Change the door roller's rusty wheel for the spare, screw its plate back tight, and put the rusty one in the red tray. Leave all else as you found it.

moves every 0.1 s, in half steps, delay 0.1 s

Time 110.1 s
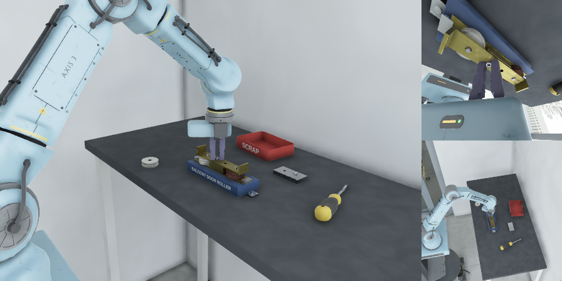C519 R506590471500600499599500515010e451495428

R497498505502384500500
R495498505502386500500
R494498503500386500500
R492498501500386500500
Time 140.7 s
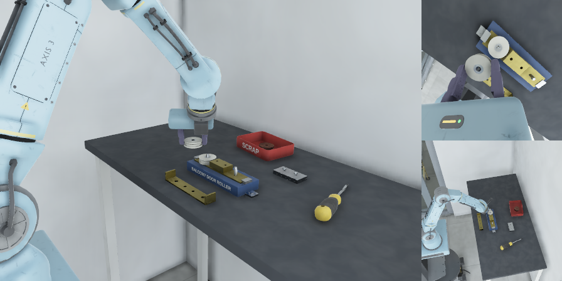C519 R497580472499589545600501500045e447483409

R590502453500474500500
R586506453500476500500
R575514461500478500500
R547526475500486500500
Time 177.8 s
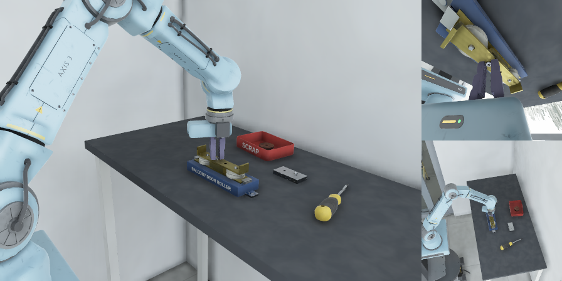C519 R506590471500600500600500510010e448497432

R499504494498610500500
R499504494500606500500
R499504496500584500500
R499504496498552500507
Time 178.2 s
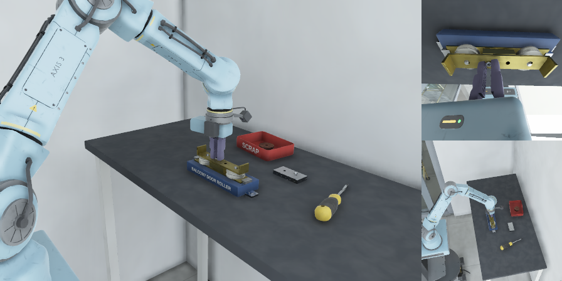C519 R505590470500600500574500433009e441500438

R500504498500526500500
hold
hold
R500500500498494500500
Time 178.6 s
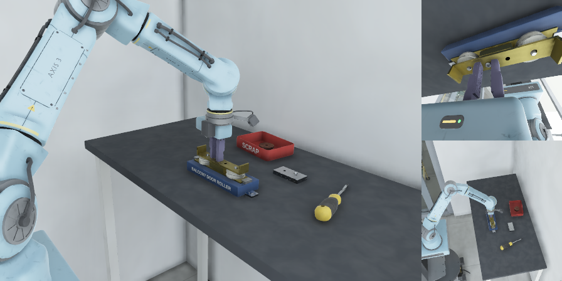C519 R505590470500600500555500416017e439501440

R504500497498464500500
R508500499500426500500
R508500501502402500500
R505500505502392500500
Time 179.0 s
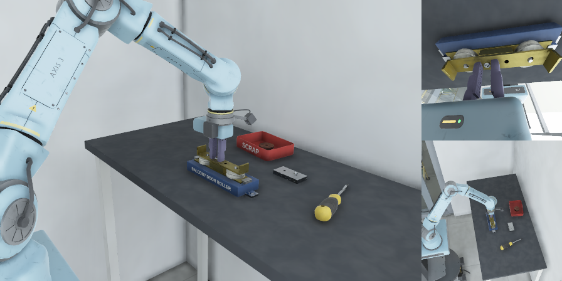C519 R506591470500600499576500435017e442500438

R501498508500392500500
R499498510500390500500
R499500508500390500500
R499500506500388500500
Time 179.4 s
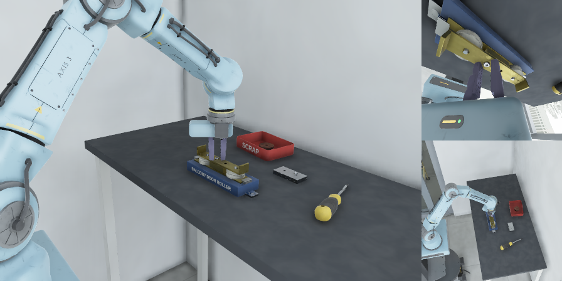C519 R506590471500600499599500511017e448497432

R495500507500390500500
R493500507500390500500
R493500505500390500500
R492500503500388500500
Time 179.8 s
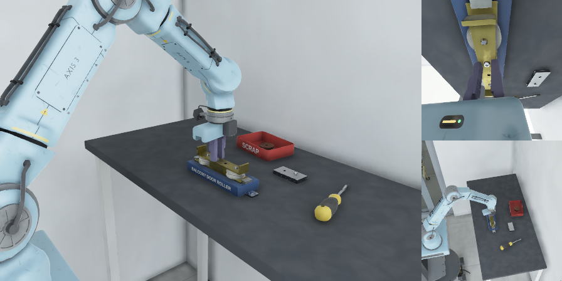C519 R506590473501600500558500581017e454496427

R492498501500390500500
R492498499500390500500
R493500497500388500500
R493502497500390500500
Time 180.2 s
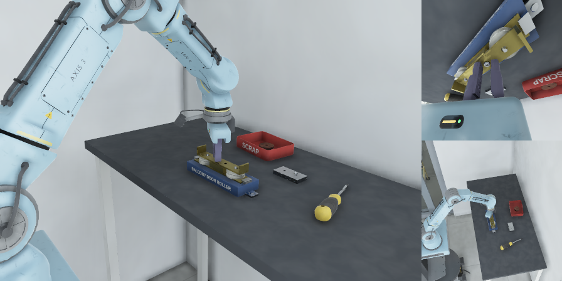C519 R504590473501600500477500597017e459494421

R493500495500388500500e530498469
R493500493500392500500
R497500492500390500500
R497500494500390500500
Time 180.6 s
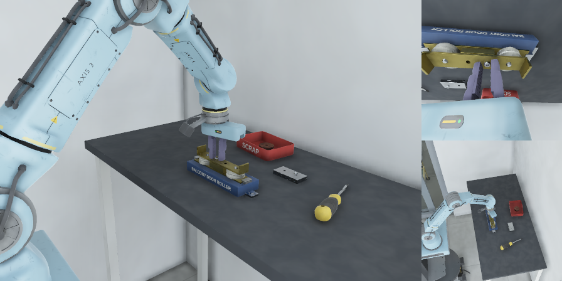C519 R503590472500600500412500548017e465494415

R501500492500392500500
R501500492500392500500
R503500492500388500500
R505500493500392500500
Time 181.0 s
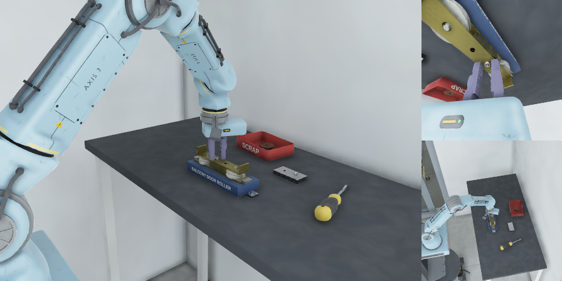C519 R502590470500600500406500466017e470494410

R505500495500394502500
R506500497500394502500
R508500497500396500500
R508500499502396500500
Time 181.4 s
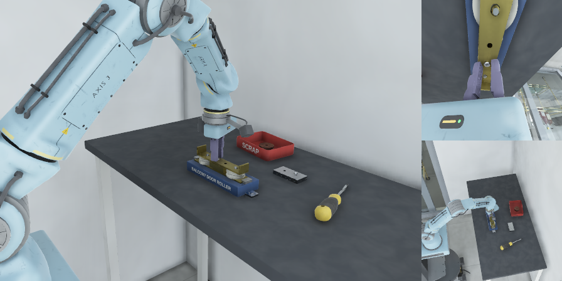C519 R504590469499600500470499405017e478497404

R508500499500396500500
R508500501500396500500
R505500505500414500500
R501500506500440500492
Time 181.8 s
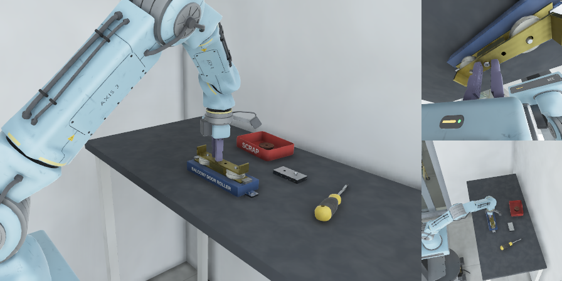C519 R505590469500600499538500407017e482500402

R499498506500468500500
R498500502500486500500
hold
R500502500500502500497
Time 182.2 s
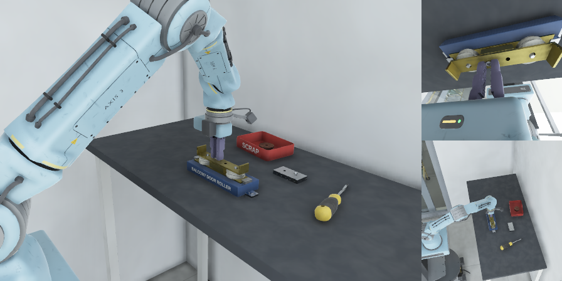C519 R505590470500600499564500423010e484501401

hold
hold
hold
R500502498500540500500
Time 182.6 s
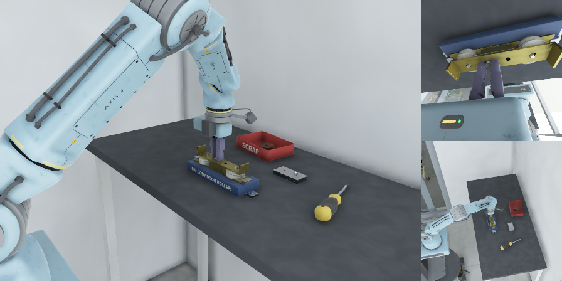C519 R505590470500600500563500423010e484501401

R498502498500580500500
R496502499500598500500
R496502499500602500500
R496502501500606500500
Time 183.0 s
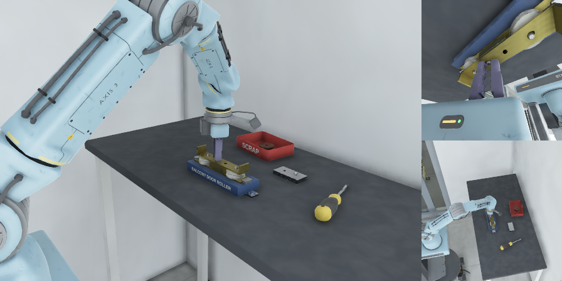C519 R504590470500600500511500401010e480499403

R496502501500610500500e478490515
R496502503500610500500
R496502503498610500500
R497502505498610500500
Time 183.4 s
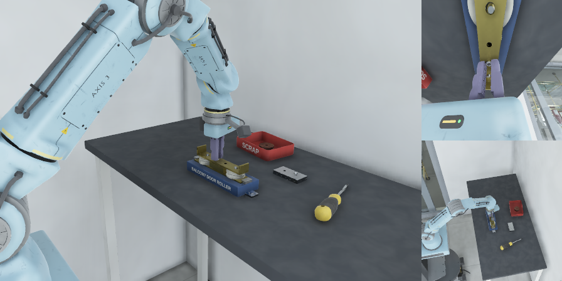C519 R504590470499600501433500425010e475496406

R499502504500610500500
R499502504500612500500
R501502504498612500500
R501502504498610500500
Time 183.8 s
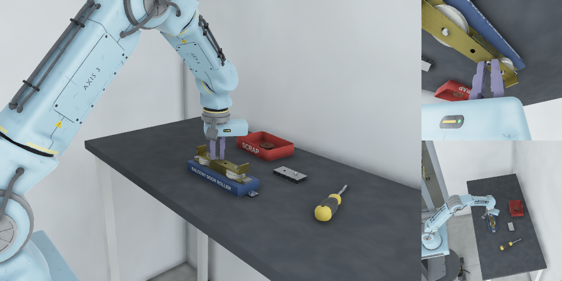C519 R503590471500600501401500510010e468494412

R503502504500610500500
R503502504500612500500
R505502503498608500500
R504502501498610500500
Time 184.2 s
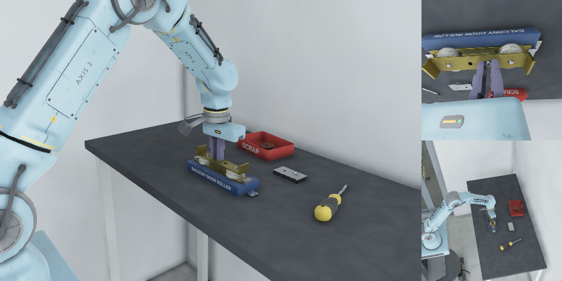C519 R503590472500600501433499575010e463494416

R506502501498610500500
R506502499500612500500
R506502499500610500500
R506504497498608500500
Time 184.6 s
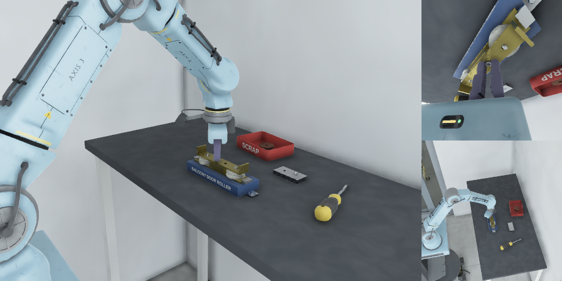C519 R504590472501600501511499599010e457494422

R506504497498610500500
R505504495500610500500
R503504495500610500500
R503504493500610500500
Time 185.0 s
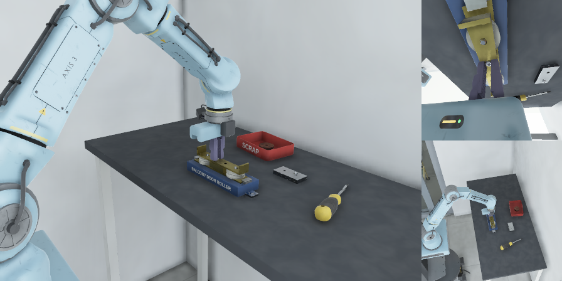C519 R505590472501600500581499558010e452495427

R503504493500610500500
R501504494498610502500e479510523
R501504494498612502500
R499504494500608500500
